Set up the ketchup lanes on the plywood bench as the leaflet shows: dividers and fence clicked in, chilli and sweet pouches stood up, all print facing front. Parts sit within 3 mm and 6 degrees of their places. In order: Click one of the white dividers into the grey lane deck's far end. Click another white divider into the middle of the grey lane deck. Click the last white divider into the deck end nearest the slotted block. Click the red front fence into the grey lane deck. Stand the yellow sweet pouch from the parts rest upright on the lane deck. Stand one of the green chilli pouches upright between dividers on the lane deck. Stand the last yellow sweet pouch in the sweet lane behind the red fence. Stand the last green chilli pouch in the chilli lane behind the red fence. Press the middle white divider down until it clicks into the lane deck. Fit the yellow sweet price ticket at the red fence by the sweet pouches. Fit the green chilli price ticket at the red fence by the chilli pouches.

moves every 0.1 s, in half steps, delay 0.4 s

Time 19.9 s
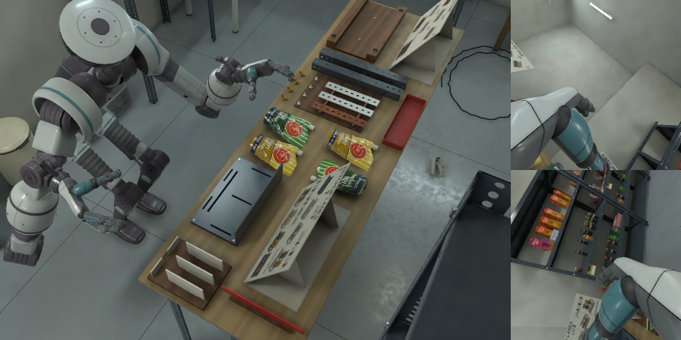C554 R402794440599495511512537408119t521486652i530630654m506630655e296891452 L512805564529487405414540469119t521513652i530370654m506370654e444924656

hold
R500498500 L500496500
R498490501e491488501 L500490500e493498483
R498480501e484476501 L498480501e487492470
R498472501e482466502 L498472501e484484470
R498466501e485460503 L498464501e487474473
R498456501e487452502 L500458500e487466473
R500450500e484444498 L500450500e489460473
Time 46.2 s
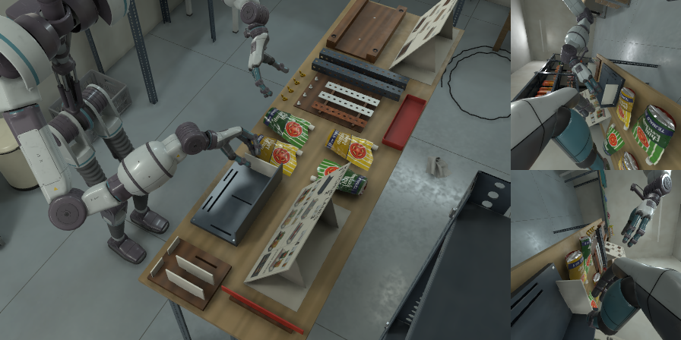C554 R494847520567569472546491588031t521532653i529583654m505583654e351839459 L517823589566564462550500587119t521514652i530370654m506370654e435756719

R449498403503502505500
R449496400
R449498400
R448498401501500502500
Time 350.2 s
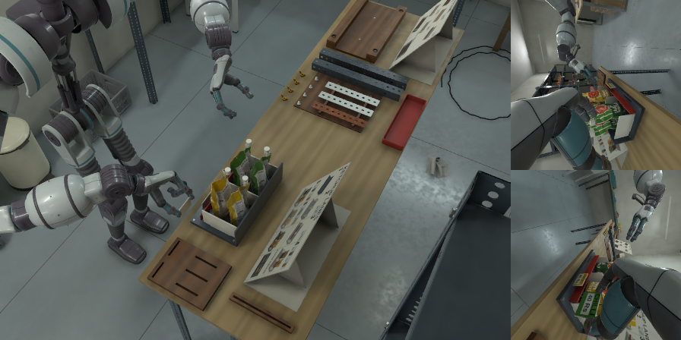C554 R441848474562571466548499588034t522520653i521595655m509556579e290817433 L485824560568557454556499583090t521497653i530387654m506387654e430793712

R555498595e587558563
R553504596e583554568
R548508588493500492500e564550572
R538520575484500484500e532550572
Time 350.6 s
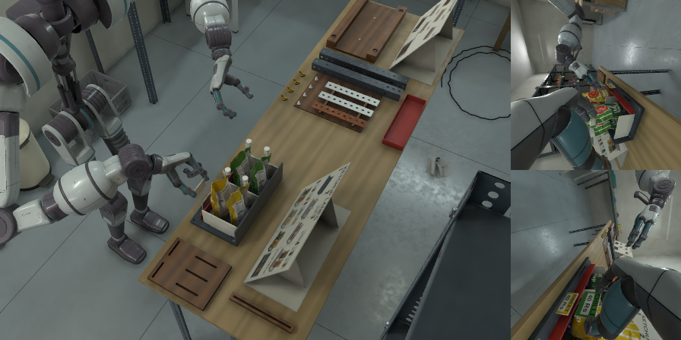C554 R450848491562571466548499588034t522520653i521595655m509556579e307834444 L485824560568557454556499583090t521497653i530387654m506387654e430793712

R524528558477500476500
R513530539475502473500
R506534527474502471500
R504538523472502472500
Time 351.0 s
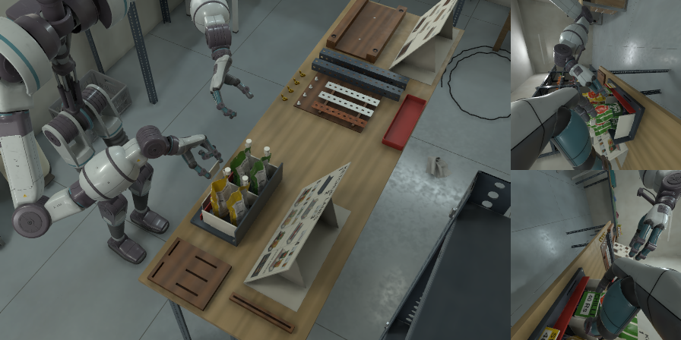C554 R461848510563570466548499588034t522520653i521595655m509556579e323845458 L485824560568557454556499583090t521497653i530387654m506387654e430793712

R503542517478500478500
R502544511485500486500
R501538502492500491500
R500524500
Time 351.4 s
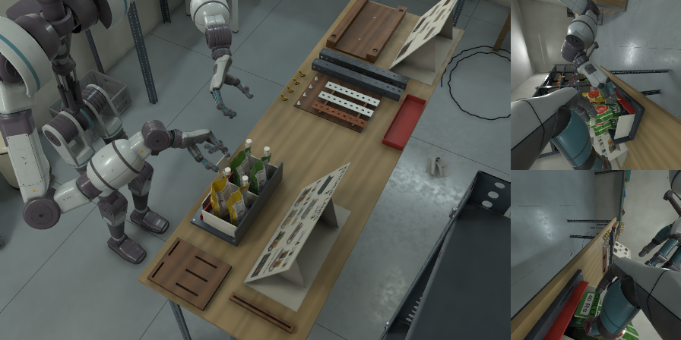C554 R467853521573551454550506586034t522520653i521595655m509556579e321854471 L485824560568557454556499583090t521497653i530387654m506387654e431793712

R499510498
hold
R500502500498500501500
hold
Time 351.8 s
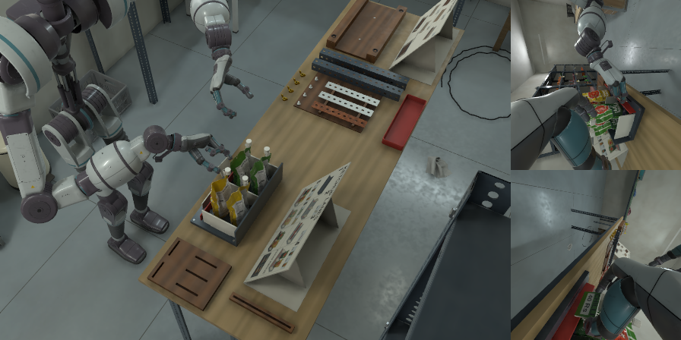C554 R468860523578537449551509585034t522520653i521595655m509556579e315858479 L485824560568557454556499583090t521497653i530387654m506387654e431793712

hold
hold
R502502499
R503504498501500502500
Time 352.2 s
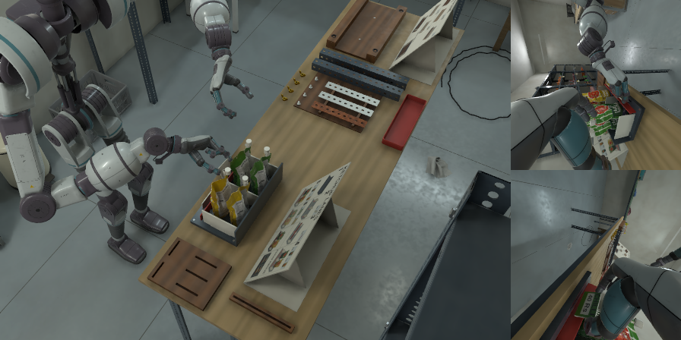C554 R468862523578536449552509585034t522520653i521595655m509556579e314858479 L485824560568557454556499583090t521497653i530387654m506387654e430793712

R505508497500500504500
R503510498
R502510499
R498506501
R498504501
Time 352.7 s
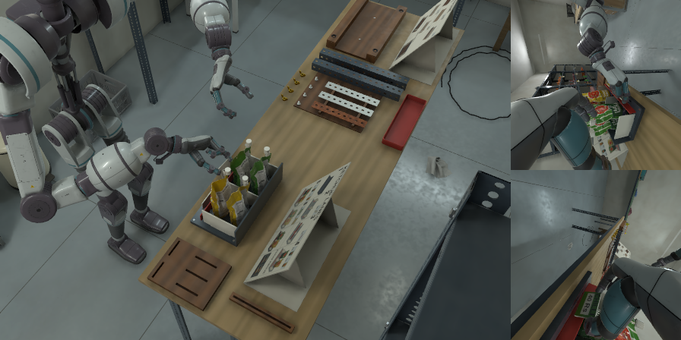C554 R468862523578536449551510585034t522520653i521595655m509556579e315858479 L485824560568557454556499583090t521497653i530387654m506387654e430793712

R498502504
R501500502503500505500
R506494499509500516500
R511492496516500523500
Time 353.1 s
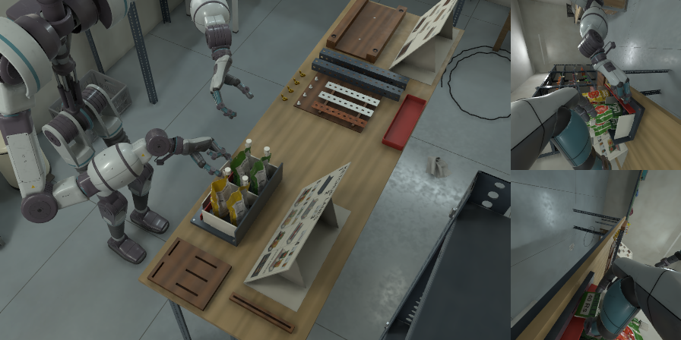C554 R469864523577537449551511585034t522520653i521595655m509556579e315858479 L485824560568557454556499583090t521497653i530387654m506387654e431793712

R515492494519500528500
R515496494519500528500
R517494493518500527500
R512496493517500525500t500518497
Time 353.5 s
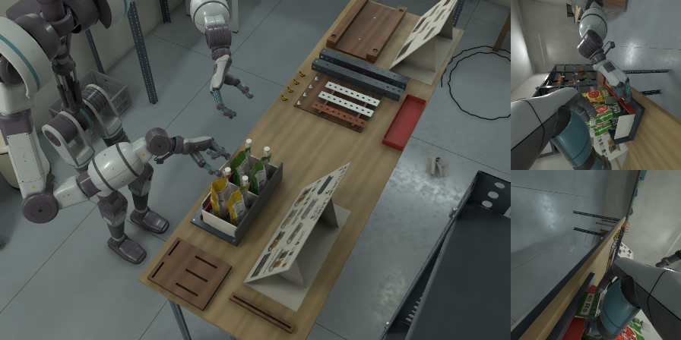C554 R469864523576540449551511585034t522520653i521595655m509556579e317857477 L485824560568557454556499583090t521497653i530387654m506387654e431793712

R510498494514500520500
R506502494511500512500
R503504494510500506500
R500506493512500500500
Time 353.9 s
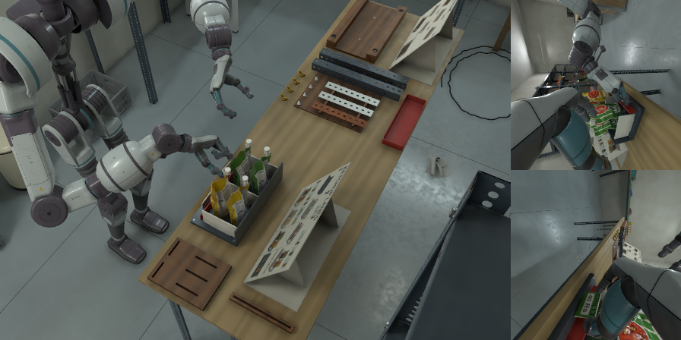C554 R471864522566561456549510587034t522520653i521595655m509556579e329853472 L485824560568557454556499583090t521497653i530387654m506387654e430793712

R499508494512500497500
R497508495510500497500
R498506497505500497500
hold
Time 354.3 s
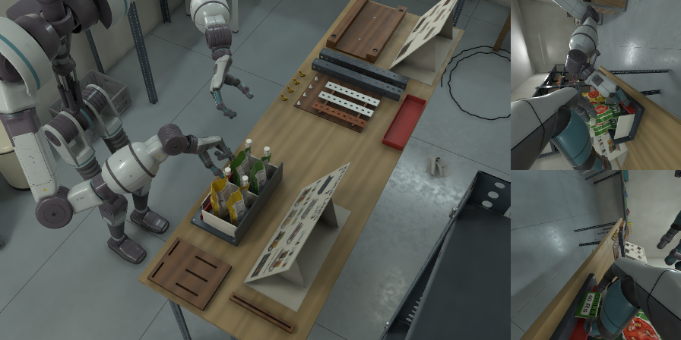C554 R472865521560570461548508587034t521520653i521595655m509556579e333851469 L485824560568557454556499583090t521497653i530387654m506387654e430793712

hold
hold
hold
R500502500t501509499i501491499
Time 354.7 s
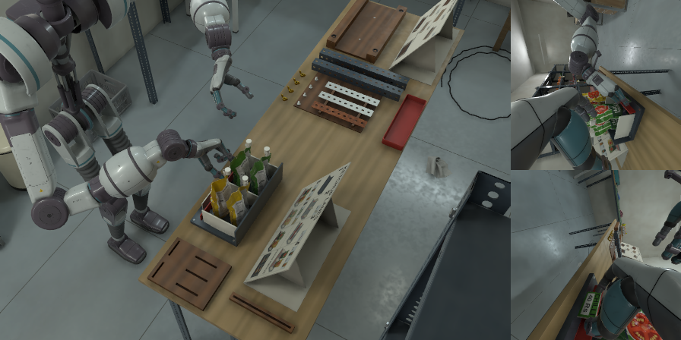C554 R472866520560572466548501588034t521520653i521595655m509556579e330851468 L485824560568557454556499583090t521497653i530387654m506387654e430793712

R500504500t499500500i500499500
Rt500499500i500501500
R500500500
Rt501500500i500501500
R500496500t500499500i500501500
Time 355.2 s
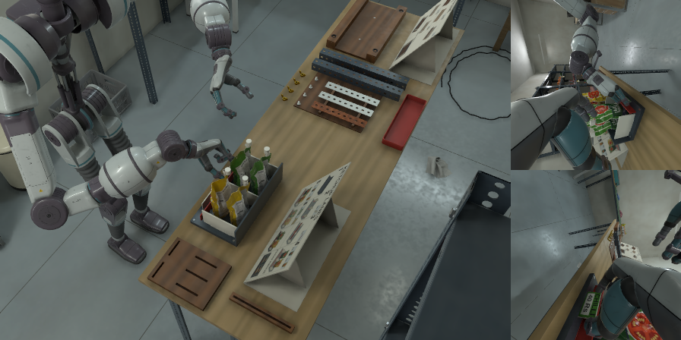C554 R472866520561572466548500588035t521520653i521595655m509556579e330851468 L485824560568557454556499583090t521497653i530387654m506387654e430793712

R491486505t500495500i500505500m500500501
R483472510t500493500i500507500m500499506
R472458516t500495500i500505500m500500507
R464448514t500498500m500500507e488500500
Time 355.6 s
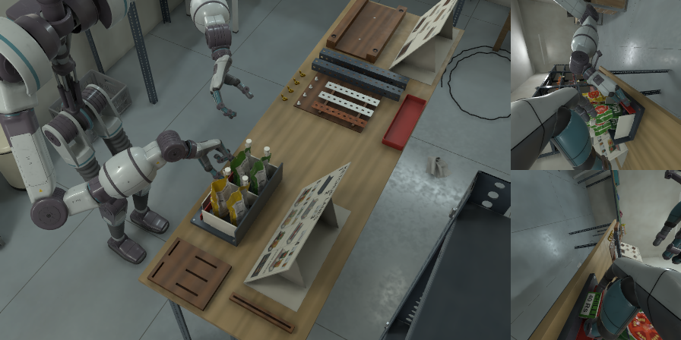C554 R472867520561572466548500588037t521518653i521597655m509556579e330851468 L485824560568557454556499583090t521497653i530387654m506387654e430793712

R453444490500498500500i500499500m500500507
R444446458499494498500t500501500m500499506
R443454429499492498500m500499505
R444464415499492498500
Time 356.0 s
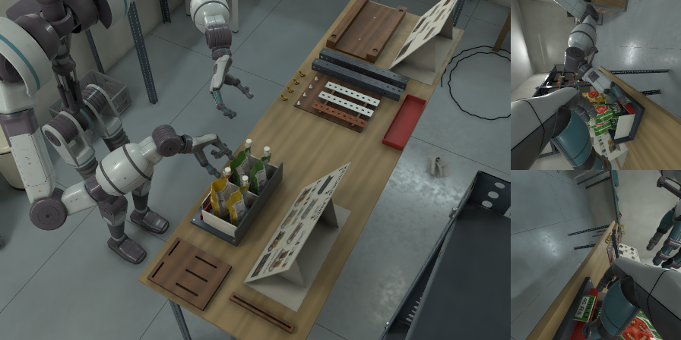C554 R468860523561572467548500588046t521512653i521603655m509555585e329851468 L485824560568557454556499583090t521497653i530387654m506387654e430793712

R447466408499492498500
R448468410499492498500e424428419
R450466409499492498500e422422425
R448468410499492498500
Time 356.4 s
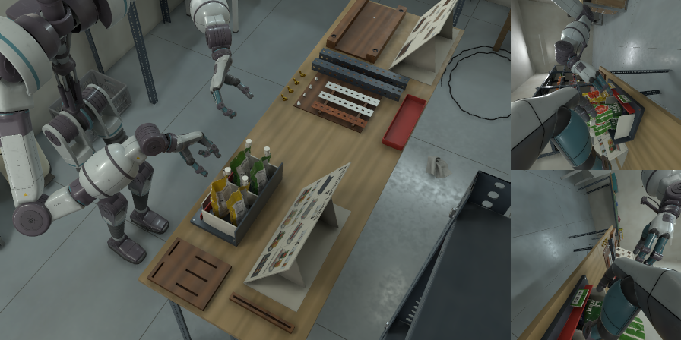C554 R457850514563571469544500590045t521513653i521602655m509554592e321846458 L485824560568557454557499582090t521497653i530387654m506387654e430793712

R450466409498492497500
R453470414499492498500
R463476431501494497500
R475482452501496497500
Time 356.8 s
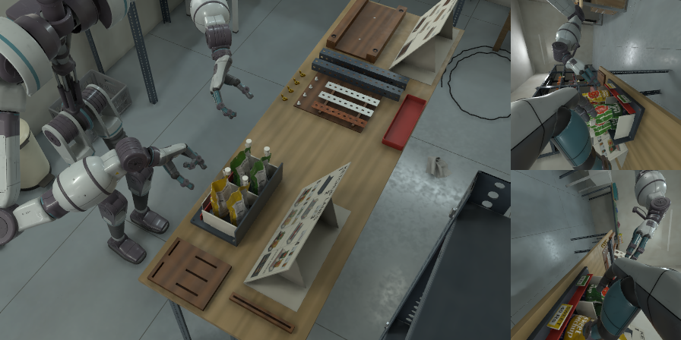C554 R446843496566570472539500592045t521513653i521602655m509554593e306831442 L485824560568557454557499582090t521497653i530387654m506387654e430793712

R485490474
R493494488498498501500
R498500497
hold
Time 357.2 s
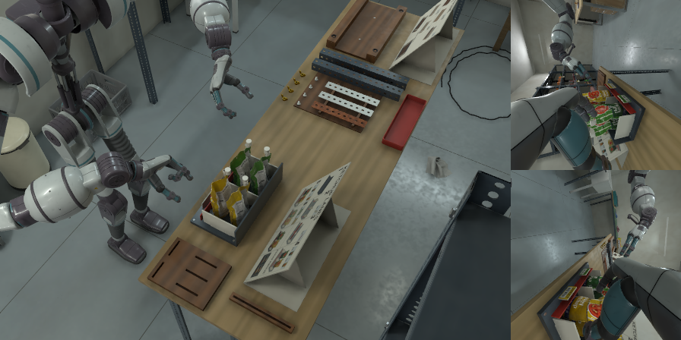C554 R438837480569568475535500594045t521513653i521602655m509554593e291812429 L485824560568557454557499582090t521497653i530387654m506387654e430792712

hold
hold
hold
hold
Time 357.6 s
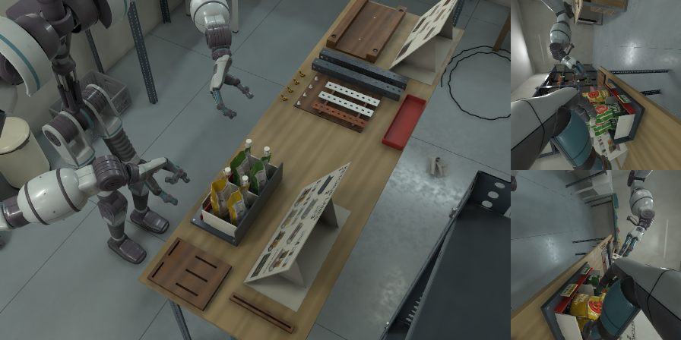C554 R436836478569568475533500594045t521513653i521602655m509554593e288807427 L485824560568557454556499583090t521497653i530387654m506387654e430793712

hold
hold
hold
hold
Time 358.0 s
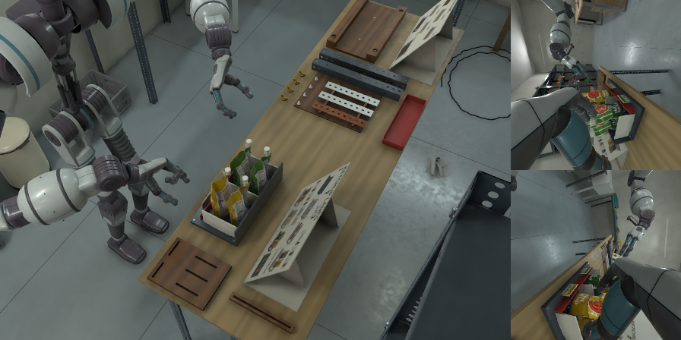C554 R436836478569568475533501594045t521513653i521602655m509554593e288807427 L485824560568557454556499583090t521497653i530387654m506387654e430793712

hold
hold
hold
hold
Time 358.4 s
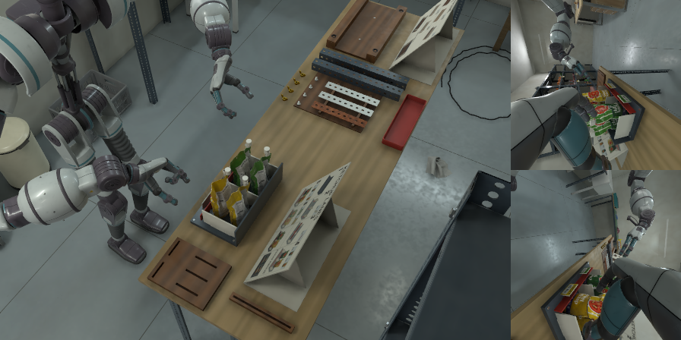C554 R436836478569568475534501594045t521513653i521602655m509554593e288807427 L485824560568557454556499583090t521497653i530387654m506387654e430793712

done
